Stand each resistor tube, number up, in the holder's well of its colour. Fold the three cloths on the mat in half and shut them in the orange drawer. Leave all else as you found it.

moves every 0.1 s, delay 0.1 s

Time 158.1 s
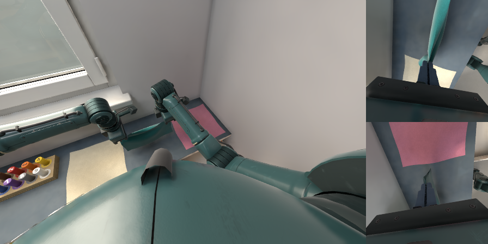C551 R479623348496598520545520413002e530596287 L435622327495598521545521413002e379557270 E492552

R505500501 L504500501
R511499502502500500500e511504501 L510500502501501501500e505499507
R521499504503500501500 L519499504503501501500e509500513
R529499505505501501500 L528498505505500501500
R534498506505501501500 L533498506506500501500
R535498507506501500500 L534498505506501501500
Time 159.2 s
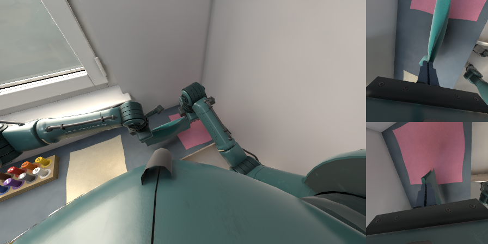C551 R504621353493594534543534416002e550603282 L460620332494593535543534416002e395563285 E492552

R536499501505500500500e529505487 L534499500505500501500
R535500496504501500500e526505485 L534500494504500500500
R534501491e526504483 L533502490
R534502487501501499500 L532502486
R533502485501501499500 L531502484501500500500
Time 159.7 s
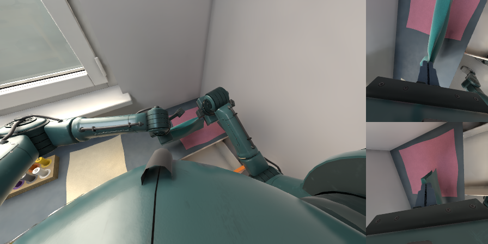C551 R523621352492591541542540419002e565606275 L479620331493590542542541419002e409567292 E492552

R532503484 L530503483
R531503484501501499500 L530503482501501500500
R531503484502501499500 L530503482
R532503484 L530503482501500500500
R532504483 L530504482501500500500e531506503
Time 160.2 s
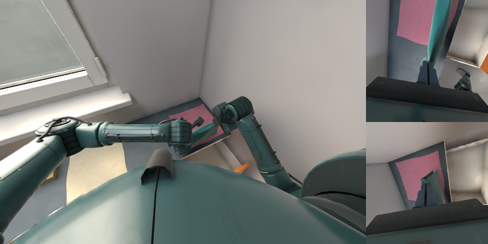C551 R539622343493590543542542419002e577607263 L495621323494590544541542419002e424572295 E492552

R531506483 L529506482
R528512483500501499500e522495473 L527512482
R525519483498501498500e519494474 L523518481498500499500
R519526483495500497500 L517525481495500497500
R514530484493500496500 L512530482493500497500
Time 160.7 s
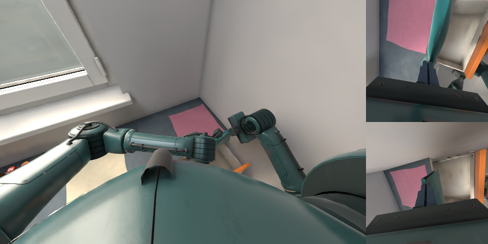C551 R554626334495590543542541419002e588605249 L510626313495590544542542419002e438576295 E492552

R510533485493500496500 L509533483492500497500
R509534486493501497500 L508533484492500497500
R509534485493501497500 L507534484492500497500
R508534485493500496500 L506534484492500497500
R508534485492500496500 L506534484492500497500
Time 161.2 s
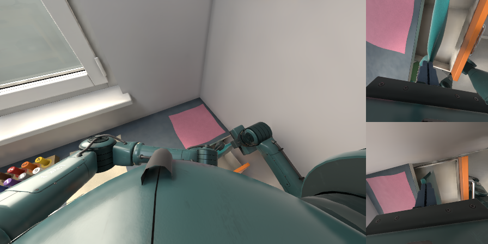C551 R559643326500595531544528415002e590604242 L515642305500595532544529415002e441585289 E492552

R509534485492500496500 L506534484492500496500e502511490
R509534485492501496500 L507534484492500496500
R509534485492501496500 L506533484491500496500
R508533486492500495500 L506532484491500496500
R507531487492500495500e499501503 L506530485492500496500
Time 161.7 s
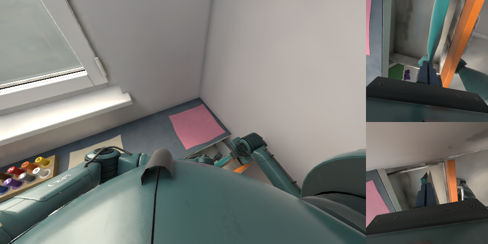C551 R563660318506598518545513412002e589604239 L519660298506598519545514412002e443591283 E492552

R506523490494501497500 L504523488494500497500
R504515494496501498500 L502515492496500498500
R502507497 L500507496
R501503499
hold
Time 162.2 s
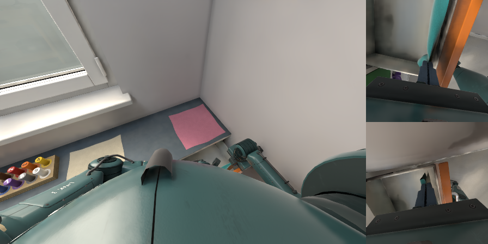C551 R566670314511599509546503411002e588605240 L522670293511599510545504411002e444595279 E492552

L499501499
hold
hold
hold
hold
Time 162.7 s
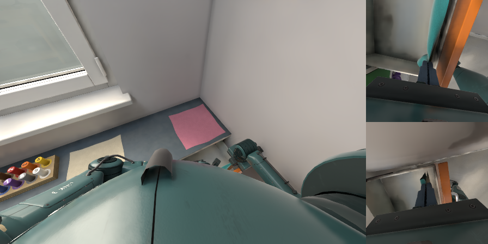C551 R566670313511599509546503411002e588605240 L522670293511599510545504411002e444595279 E492552

hold
hold
hold
hold
hold
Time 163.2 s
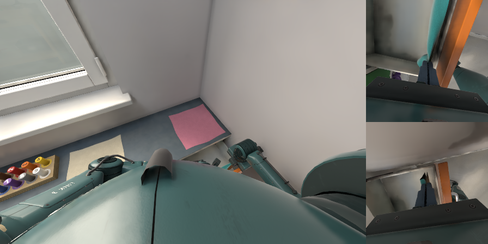C551 R566670313511599509546503411002e588605240 L522670293511599510545504411002e444595279 E492552

R500502501 L498502500499499500500
R499504503 L498504501
R498507505499500499500 L496507504
R496509507 L495509507499500500500
R495510509 L495510508
R495511509 L495510509498500500500
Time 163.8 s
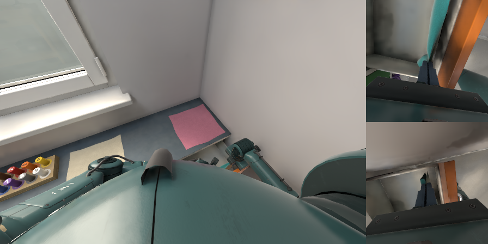C551 R565673315511599508546502411002e587606242 L520673295512599509546503411002e444595278 E492552

R495511510 L495510509
R494510509 L495510510
R494509510 L494510509
R495509510 L494509510501500500500
R495509510 L494509510
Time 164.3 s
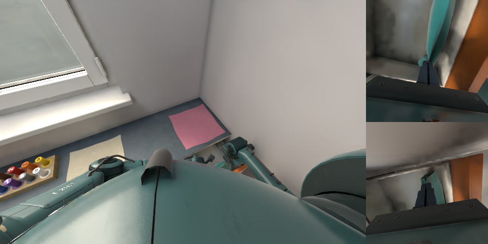C551 R562678321512599508546502411002e582607247 L518678300512599508546502411002e445595278 E492552

R495509510501500501500 L495509510501500501500
R495510510503500501500 L495510510503500502500
R495511509505500502500 L495510510505500502500
R495511509506500503500 L495511509505500502500
R496511509505500503500 L495511508505500503500
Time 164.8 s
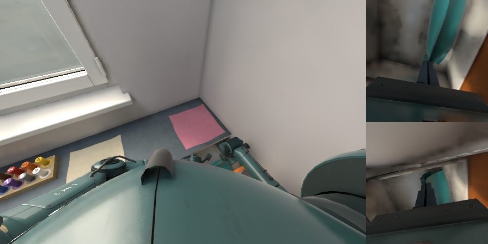C551 R559683326509599513546507411002e579608251 L515683305509599514546508411002e446595278 E492552

R496512508505500503500 L496512508505500503500
R496512509506500503500 L496512508506500503500
R496511508506500502500 L496512509506500503500
R496511509506500502500 L496511509506500503500
R495512509506500503500 L495511509506500503500
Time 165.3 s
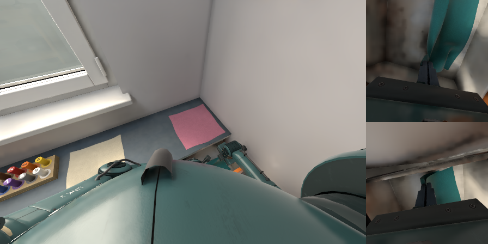C551 R557689330504597522545518413002e577609251 L513689310504597523545519413002e451596276 E492552

R495512509507500504500 L496511509506500503500
R496511509507500503500 L495511509507500503500
R496511509506500503500 L495510509507500503500
R496510509506500503500 L496510509506500503500
R496509509506500503500 L496509509506500503500
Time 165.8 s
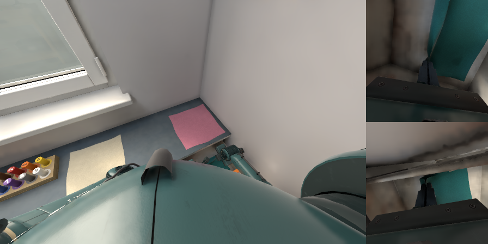C551 R554696335499594533544530415002e574610252 L511695314498594534543531415002e456597273 E492552

R497507507505500502500 L497507507505500503500
R498505504503500502500 L498504504
hold
L500500500501500500500
hold
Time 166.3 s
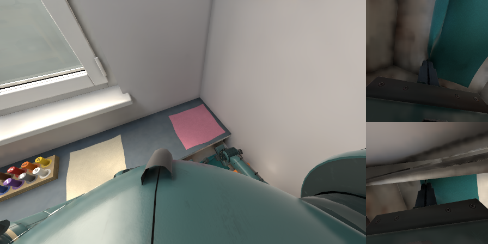C551 R553698337495592538543537417002e573610253 L510698317496592539542537417002e461598271 E492552

hold
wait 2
R500500501501500500500 L499500501
R499500503 L498500503
R498500504502500500500 L497500505501500501500
R497499506502500501500 L497500505502500501500
